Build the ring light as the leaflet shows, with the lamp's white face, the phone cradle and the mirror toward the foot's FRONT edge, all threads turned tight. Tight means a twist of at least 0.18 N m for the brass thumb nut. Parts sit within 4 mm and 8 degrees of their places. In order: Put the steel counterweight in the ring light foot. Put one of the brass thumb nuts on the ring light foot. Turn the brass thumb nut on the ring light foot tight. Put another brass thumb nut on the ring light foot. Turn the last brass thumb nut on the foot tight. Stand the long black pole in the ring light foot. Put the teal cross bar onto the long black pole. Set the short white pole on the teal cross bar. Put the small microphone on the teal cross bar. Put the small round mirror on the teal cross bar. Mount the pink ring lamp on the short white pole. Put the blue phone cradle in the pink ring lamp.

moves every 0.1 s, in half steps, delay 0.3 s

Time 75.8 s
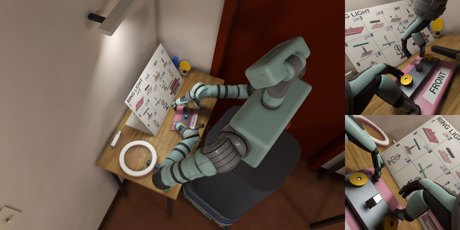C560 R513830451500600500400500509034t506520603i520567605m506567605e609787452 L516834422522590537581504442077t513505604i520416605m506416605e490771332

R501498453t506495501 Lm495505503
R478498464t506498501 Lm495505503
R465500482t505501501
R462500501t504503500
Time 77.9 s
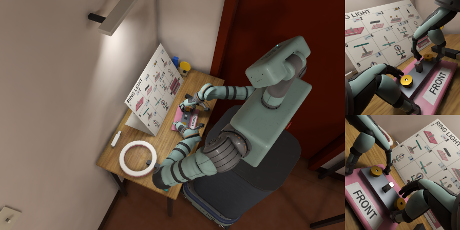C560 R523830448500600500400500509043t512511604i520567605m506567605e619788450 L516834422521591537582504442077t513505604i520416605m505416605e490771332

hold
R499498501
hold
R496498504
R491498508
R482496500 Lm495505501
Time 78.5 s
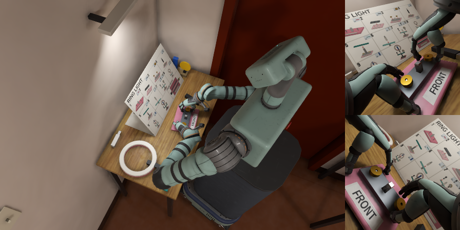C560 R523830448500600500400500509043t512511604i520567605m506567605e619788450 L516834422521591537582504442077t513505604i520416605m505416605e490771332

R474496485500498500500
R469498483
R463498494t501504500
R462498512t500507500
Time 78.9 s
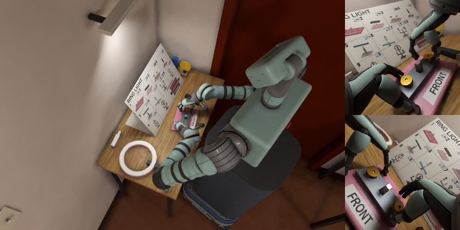C560 R520830448500600500400500509045t512510604i520567605m506567605e617788450 L516834422521591537582504442077t513505604i520416605m505416605e490771332

R468500533t498510500 Lm495505503
R493500547t494510500
R534500552t492508500 Lt499500501
R551502527t490501500
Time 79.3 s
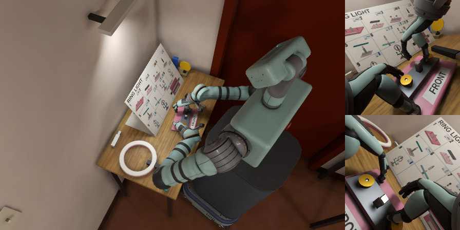C560 R513830447500600500400500508048t520507605i520567605m506567605e610787450 L516835422521591537582504442077t513505604i520416605m506415604e490771332

R541502481t492493500 Lm494505502
R519500455t495491500 Lm494504502
R493500454t500492500
R473498468t506495501
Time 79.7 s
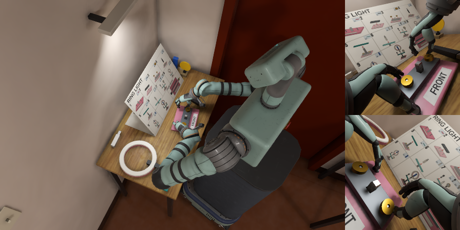C560 R519830454500600500400500508034t511521604i520567605m506567605e614786454 L516834422521591537582504442076t513506605i520416605m506417605e490770332

R461498487t509501501
R459498509t510508501
R464498532t505513501 Lm496506502
R490500547t498516500
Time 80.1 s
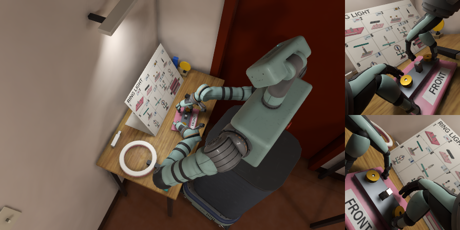C560 R517830446500600500400500508053t506502604i520567605m506567605e614788449 L516834422521591537582504442077t513505605i520416605m505416605e491771332

R530500553t492515500 Lt500497501i500501500m498503501
R549502533 Lt500492502i500504501m499504501
R545504486t487494501 Lt500488502i500506501m498505501
R522504458t491487502 Lt500489502
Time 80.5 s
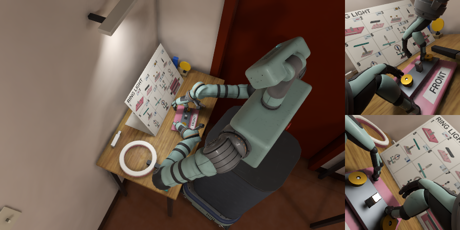C560 R513830451500600500400500509036t526518604i520567605m506567605e609787452 L516834422522590537582504442077t513505605i520416605m507416605e491771332

R494502449t498482503 Lt500492501i500502500m498504501
R472502462t503479503
R459502483t512480504e459496501 Lt499496500i500498500m498503502
R466502508t518483504e464488522 Lt499498500i500497500m498502502
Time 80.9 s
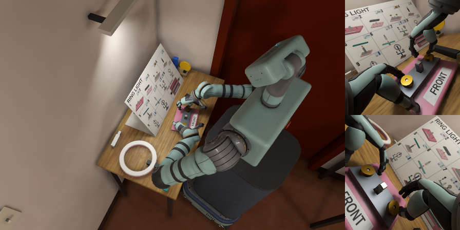C560 R519830450500600500400500508026t499528600i520567605m506567605e616787451 L516835422522591536582502442070t514502606i520422606m508417604e490770332

R484500534t522487504e483486531 Lt498501500
R510500543t520491502e510492528 Lt497502499i500498499m497502501
R540500536t520495500 Lt497503499m496501501
R553500507500502500500
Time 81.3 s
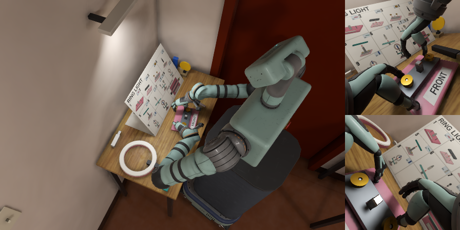C560 R511830450500600500400500507045t501510603i520567605m506567605e608786452 L516835422523591536582502442070t516500606i520419606m509416604e490770333

R542500471t510498500 Lt497503499i500498500
R516498452t506501500
R486498453t496505501
R466498472t491507500 Lt497503500m497501502
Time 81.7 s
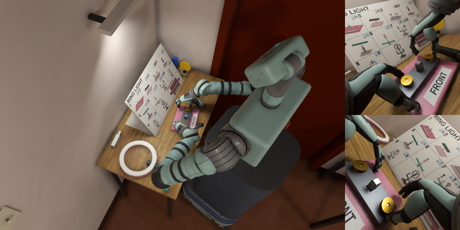C560 R519831454500600500400500508050t521504604i520567605m506567605e614786456 L516835422523591535582502442071t515501605i520418605m508416603e490770332

R456498498t490506500
R463500523t493504500 L501514499
R480498547
R509498550t493501500 Lt498497500i500502500m497503502
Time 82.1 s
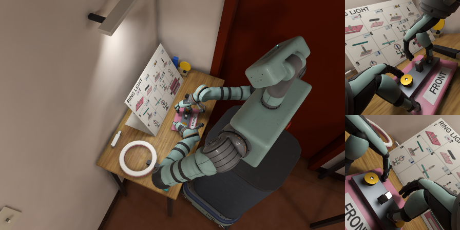C560 R515830446500600500400500508045t518509605i520567605m506567605e613787450 L516835422523591536582502442074t515503605i520417606m509415603e490770333

R541500539t493499500 Lt498494500i500503500m496504502
R551500508t495498500
R538498472t499499500 Lt498495501
R514498454t501499500 Lt498497501i500499500m497503502
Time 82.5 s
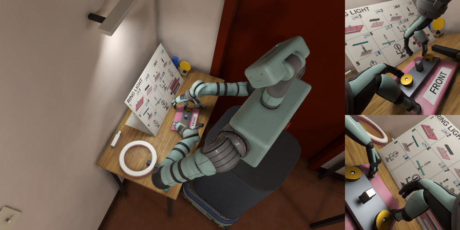C560 R514830454500600500400500509041t513514605i520567605m506567605e609785455 L516835422523591536582502442075t515504605i520418606m509416603e490770333

R486500455t503500500 Lt498498500m497503502
R464498471 Lt498499500i500498500m497502502
R452498494t506506500 Lt498500500
R456498520t505511500
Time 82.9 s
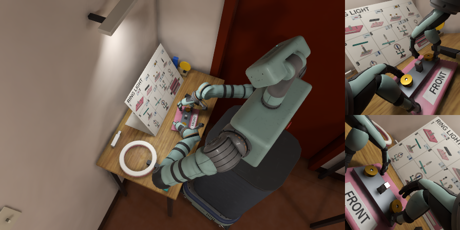C560 R520831448500600500400500508045t508509604i520567605m506567605e616787452 L516835422523591536582502443073t515503605i520419606m508415604e490770332

R473498548t500513500
R505498555t495511500
R538500542t493505500 Lt497501500i500499500
R549498508t494501500
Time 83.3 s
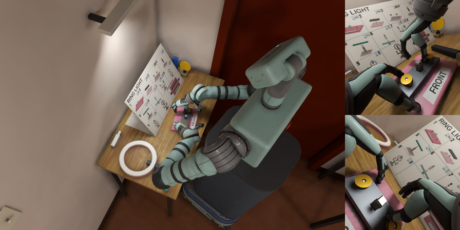C560 R512830448500600500400500509045t521510604i520567605m506567605e609787451 L516835422523591536582502442074t516503605i520418606m509415604e490770333

R539498471t496497500
R525500460t499495500 Lt498498500i500501500m497502502
R515498471t503494500 Lt498494500i500503500m497504502
R509498487494496498500t506496500 Lt498493501i500504501
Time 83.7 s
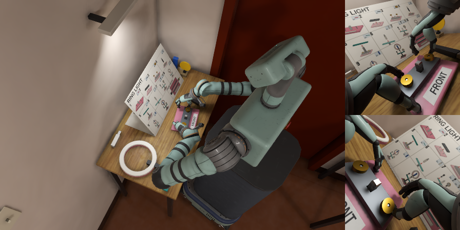C560 R519830454500600500400500509036t512518604i520567605m506567605e614786455 L516835422522591536582503443075t515504605i520417606m509416604e490770332

R504500498483486495500t503498500 Lt498494501i500502501
R499500504476480494500 Lt497497501i499500500m497504502
R499498507473480495500 Lt497498500m497503502
R499498507473480495500t500501500 Li500499499
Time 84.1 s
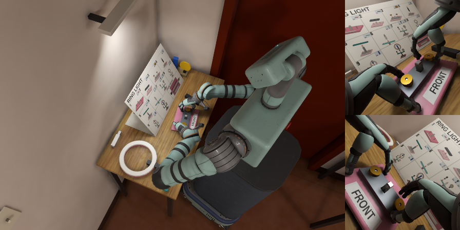C560 R523830448501600497400501506043t512512604i520567605m506567605e618787452 L516835422523591536582502443073t515503605i520420606m509415604e490770333

R498498506474480496500 Lt497496500m497504502
R499498504474482496500 Lt498497500m497503502
R499498504473482495500 Lt498498500i500499500
R498498506473480495500 Lt497499500m497502502
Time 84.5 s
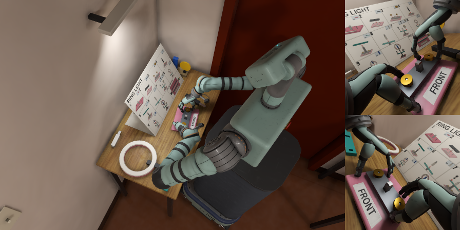C560 R523831449507597478401505489043t513512604i520567605m506567605e616783462 L516835422523591536582502443073t515503605i520419606m509416604e490770332

R498498506473480495500 Li500499500
R499500504474480493500 Lt497500500
R499500504476480494500 Li500499500
R497498503474480496500
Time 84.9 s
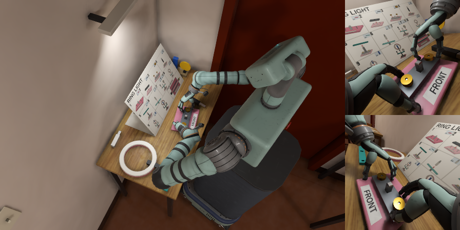C560 R523830449515591461404505474042t513512604i520567605m506567605e610779468 L516835422523591536582502443074t515503605i520418606m509416604e490770332

R497500503473480495500m500499500
R499500501480486496500
R500498500491494498500
hold
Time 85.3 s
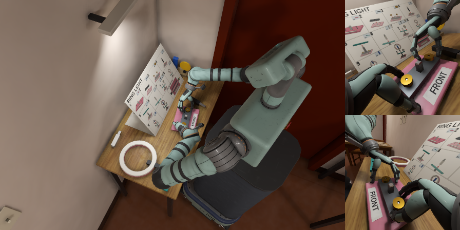C560 R523830450526581447409502459043t513512604i520567605m506568605e601776470 L516835422522591536582502443075t515504605i520417606m509416604e490770332

Lt497500500m496501502
hold
hold
Rm499498499
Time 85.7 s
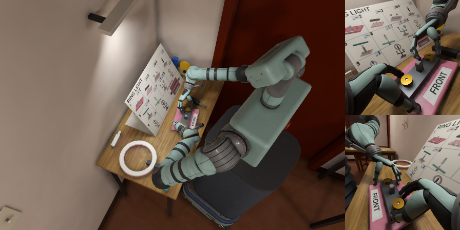C560 R523830450529577443411500454042t513512604i520567605m506567605e596775469 L516835422522591536582502443075t515504605i520417606m509416604e490770332

R503500500
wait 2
Rt499503500i500497500m500499500
Rt499505500i500495500m500500501
Ri500495500
Rt500504500i500495500
Rt500504500i500495500
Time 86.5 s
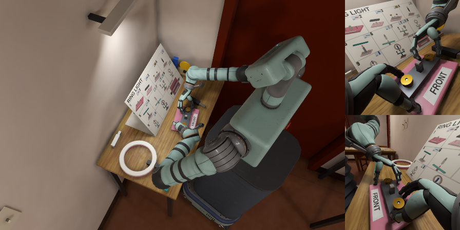C560 R523830450529577443411500455042t513512604i520566605m505568605e596775469 L516835422522591536582503443075t515504605i520417606m509416604e490770332

Ri500495500m500499500
Rt500503500i500494500
Rt500503500i500494500
Rt500503500i500494500
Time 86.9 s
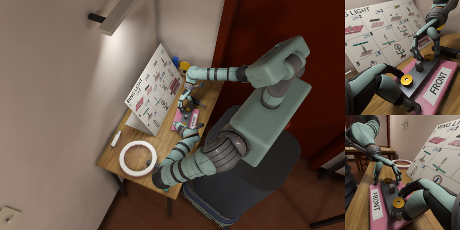C560 R523830450529577443411500455034t513517604i520560605m505569606e596775469 L516835422522591536582503443075t515504605i520417606m509416604e490770332

Ri499497499m500497499
Rt501506498i499496498m500496499
Rt501508498i499494498m500494499
Rt501509498
Ri499494499m500494499
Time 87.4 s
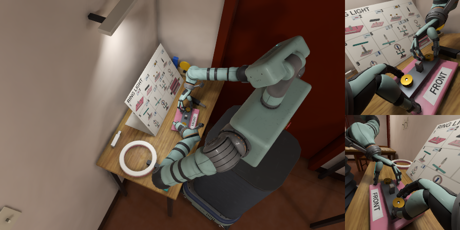C560 R523830450529577443411500455030t513520605i521555606m505569605e596775469 L516835422522591536582503443075t515504605i520417606m509416604e490770332

Rt501510498m500493499
Rt501511498i498494498
R501498499t501512497i498493498m500492499
R501496499
R500496500t502514497i499491498m500494499
Rt502515496i499490497m500497499
Rt502512498i499490498m500499500
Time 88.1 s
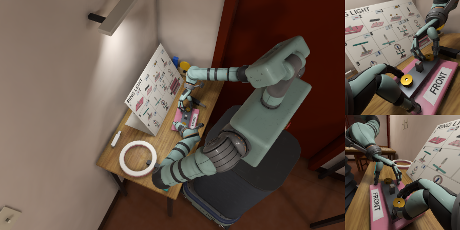C560 R523830449529577443411500455025t512521604i520555605m505563604e596775469 L516835422522591536582503443075t515504605i520417606m509416604e490770332

Rt503513497i498490497m500499500
Rt503516496i498489497m500498500
Rt503519494i498488496m500497499
R500498500500506500500t503520493m500497499
R501500501500538500500t503523492i498488496m500494498
R504502501500572500500t504523492
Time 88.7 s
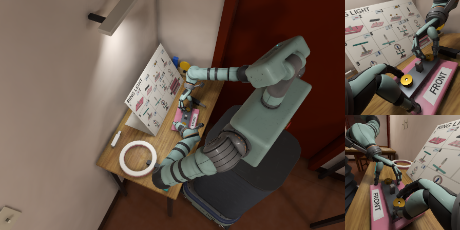C560 R523830450529577443411500455021t512522604i521554606m505559604e596775470 L516835422522591536582503443075t515504605i520417606m508416604e490770332

R507502501500588500500t505524491i497490497m500494498
R508502499500594500500t506525491m500493498
R505502497500594500500t507525490i496489496m499492497e594540409
R503500497499586501500t509525490i496487495m499490496 Lt498500500
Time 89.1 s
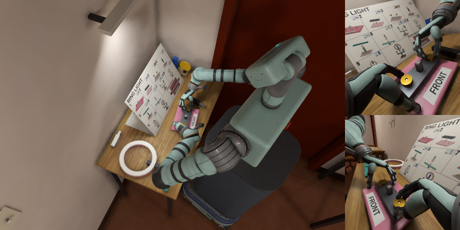C560 R523830450513577437402500481017t510524604i521549605m505558603e608779468 L516835422522591536582503443075t515504605i520417606m508416604e490770332

R501500501499556501500m499488495 Lt498499500
Li500501500m497503501
Lt497498500m497504501
Lt497497500
